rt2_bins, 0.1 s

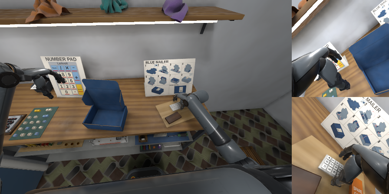R 554 -306 905, 1 0 -100, 97 24 1, 74, tips 17 1 124, 28 92 125, 6 92 125, -13 40 67. L 498 382 1199, 7 1 -100, -100 6 -7, 78, tips 16 0 124, 28 -94 125, 6 -94 125, -13 -40 67. Base. Head -6 49. Camera 128 -8 1518, 65 -6 -76, -10 -100 0

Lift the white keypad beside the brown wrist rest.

0 128 128 123 128 128 128 57 128 128 128 128 128 128 128 128 128 128 128 128 128 128 128 128 128 128 48 128 128 128 128 128 128 128 128 128 128 128 128 128 128 128 128 128
